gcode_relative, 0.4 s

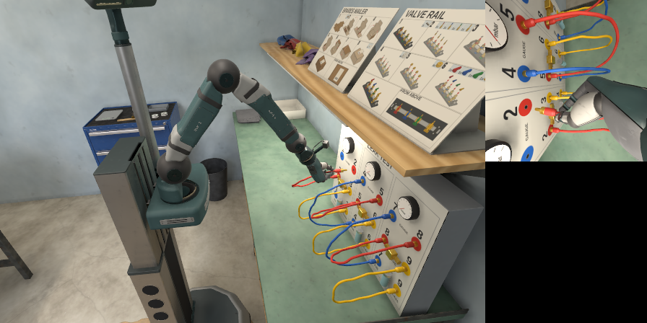R 655 104 293, 78 51 -37, -7 -52 -85, 0, tips 16 35 125, 16 53 126, 6 45 63. Base. Camera 264 -769 909, 3 86 -52, 100 -7 -6

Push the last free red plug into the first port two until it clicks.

G91 G1 X6.0 Y-3.1 Z0.4 A0.1 B-0.3 C-0.2 S0.0
M100 (thumb) -4.1 -17.7 12.8
M100 (index) -5.0 17.0 14.0
M100 (middle) 0.0 1.0 -1.1
